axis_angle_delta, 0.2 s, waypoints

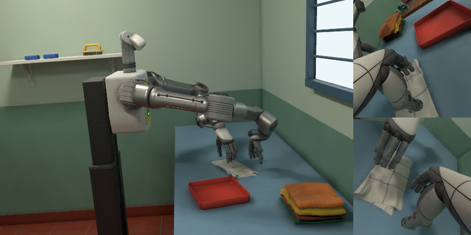R 648 -75 880, 1 -2 -100, -19 98 -2, 72, tips 12 7 133, 25 95 135, 7 95 135, -11 96 132. L 500 -3 872, -1 1 -100, -44 90 1, 72, tips 12 -7 133, 25 -95 135, 6 -95 135, -11 -96 131. Base. Camera 297 -1704 1482, -2 98 -22, 100 0 -7

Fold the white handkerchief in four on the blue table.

right position: -0.2 1.5 -0.1; rotation: 0.10 0.09 0.99 0.8; gripper: 7.2; thumb: 0.0 0.0 0.0; index: 0.0 0.1 0.0; middle: 0.0 0.0 0.0; ring: 0.0 0.0 0.0
left position: 0.0 -0.1 0.0; rotation: 0.07 -0.80 -0.60 0.9; gripper: 7.3; thumb: 0.0 0.1 0.0; index: 0.0 0.0 0.0; middle: 0.0 0.0 0.0; ring: 0.0 0.0 0.0
base: 0.0 0.0 0.0
